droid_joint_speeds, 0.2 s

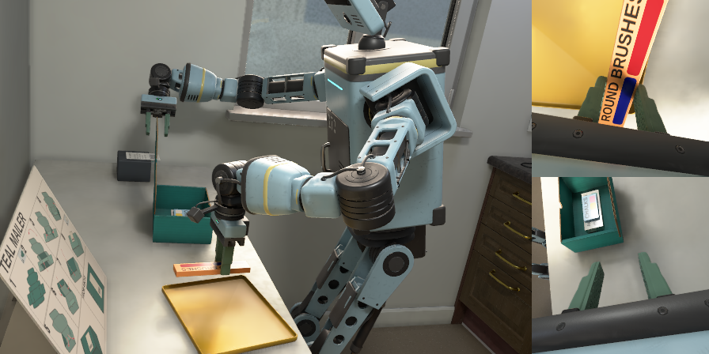R joints 81 32 -49 45 101 -94 -87, 597 -264 209, -7 69 -72, 99 10 1, 45. L joints 65 63 -73 112 68 -81 64, 389 326 70, 0 0 -100, 26 -97 0, 35. Torso joints 496. Base. Camera 479 1392 636, -14 -94 -31, -99 10 13

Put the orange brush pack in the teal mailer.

[0.01, 0.01, 0.01, 0.03, 0.00, 0.00, 0.02, 0.59, 0.12, -0.05, -0.08, 0.03, 0.02, -0.04, -0.07, 0.70, -0.003, 0.000, 0.000, 0.00]
